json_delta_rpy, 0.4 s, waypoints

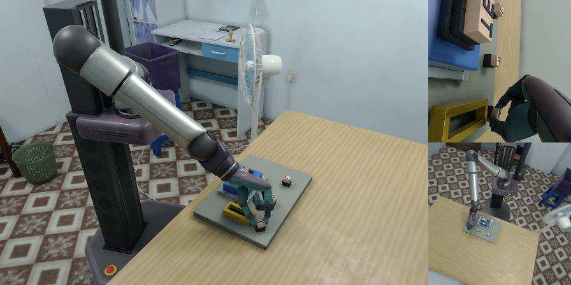R 520 -311 806, 29 -57 -77, 89 46 0, 4, tips 15 33 124, 16 61 125, 7 44 70, -9 41 62, -21 40 56. Camera 566 -908 1424, -21 81 -54, 97 24 -2

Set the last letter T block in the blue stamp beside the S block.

{"arm": {"position": {"x": -5.5, "y": 15.5, "z": 31.4}, "rotation": {"roll": 0.0, "pitch": 0.1, "yaw": -4.1}, "grip": 0.00, "thumb": {"thumb_x": 1.6, "thumb_y": 12.2, "thumb_z": -3.8}, "index": {"index_x": 1.9, "index_y": -12.6, "index_z": -4.0}, "middle": {"middle_x": 0.0, "middle_y": 0.1, "middle_z": -4.4}, "ring": {"ring_x": -0.2, "ring_y": 0.0, "ring_z": -3.5}, "little": {"little_x": -0.2, "little_y": 0.6, "little_z": -2.9}}}
